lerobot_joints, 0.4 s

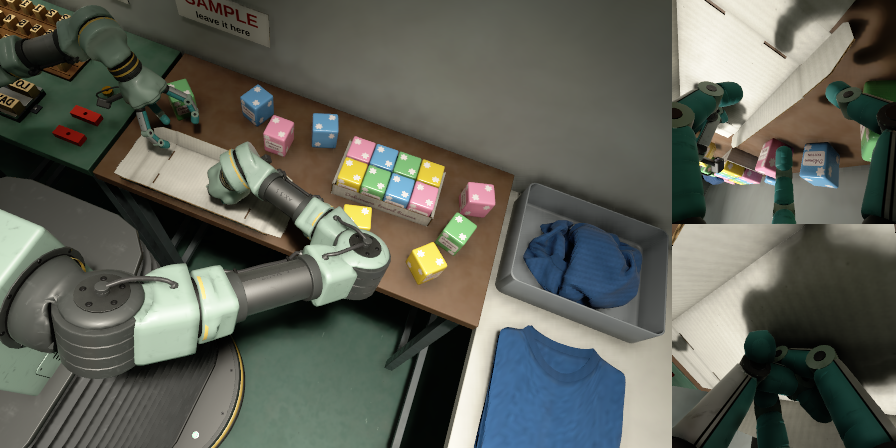R joints 62 47 -85 120 -135 69 23, 424 -108 -8, 15 43 -89, -83 -44 -35, 37, tips 0 29 92, -18 -12 121, 16 -25 105. L joints 61 26 -60 99 -136 104 97, 493 29 71, 0 -42 -91, 42 82 -38, 80, tips 0 48 147, 41 -24 147, -41 -24 146. Torso joints 395. Base. Camera 5 -469 907, 44 8 -90, 36 -93 9
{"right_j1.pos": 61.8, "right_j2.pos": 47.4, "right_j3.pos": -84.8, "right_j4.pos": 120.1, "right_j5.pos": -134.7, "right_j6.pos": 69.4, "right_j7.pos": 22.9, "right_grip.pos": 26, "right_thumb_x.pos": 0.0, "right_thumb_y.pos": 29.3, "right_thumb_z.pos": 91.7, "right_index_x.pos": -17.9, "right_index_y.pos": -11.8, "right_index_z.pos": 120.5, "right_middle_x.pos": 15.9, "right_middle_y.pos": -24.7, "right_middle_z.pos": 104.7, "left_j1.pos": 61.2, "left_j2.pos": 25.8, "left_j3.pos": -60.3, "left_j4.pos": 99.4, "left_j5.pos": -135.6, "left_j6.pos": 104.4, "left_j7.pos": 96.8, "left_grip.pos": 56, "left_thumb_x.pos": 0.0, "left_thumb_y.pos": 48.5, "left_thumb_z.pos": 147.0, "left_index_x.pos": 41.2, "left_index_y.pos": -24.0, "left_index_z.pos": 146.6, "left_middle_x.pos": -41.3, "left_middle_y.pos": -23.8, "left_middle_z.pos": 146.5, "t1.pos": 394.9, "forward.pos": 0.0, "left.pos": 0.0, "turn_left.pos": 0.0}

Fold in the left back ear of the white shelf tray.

{"right_j1.pos": 60.0, "right_j2.pos": 47.1, "right_j3.pos": -85.4, "right_j4.pos": 118.4, "right_j5.pos": -134.8, "right_j6.pos": 68.0, "right_j7.pos": 22.7, "right_grip.pos": 15, "right_thumb_x.pos": 0.0, "right_thumb_y.pos": -0.3, "right_thumb_z.pos": 126.9, "right_index_x.pos": 11.9, "right_index_y.pos": 19.0, "right_index_z.pos": 29.4, "right_middle_x.pos": 2.9, "right_middle_y.pos": 3.4, "right_middle_z.pos": 29.1, "left_j1.pos": 56.3, "left_j2.pos": 27.8, "left_j3.pos": -59.5, "left_j4.pos": 105.0, "left_j5.pos": -138.4, "left_j6.pos": 103.6, "left_j7.pos": 99.3, "left_grip.pos": 56, "left_thumb_x.pos": 0.0, "left_thumb_y.pos": 48.4, "left_thumb_z.pos": 146.9, "left_index_x.pos": 41.2, "left_index_y.pos": -23.9, "left_index_z.pos": 146.7, "left_middle_x.pos": -41.6, "left_middle_y.pos": -24.0, "left_middle_z.pos": 146.5, "t1.pos": 393.9, "forward.pos": -0.2, "left.pos": 0.1, "turn_left.pos": 0.0}
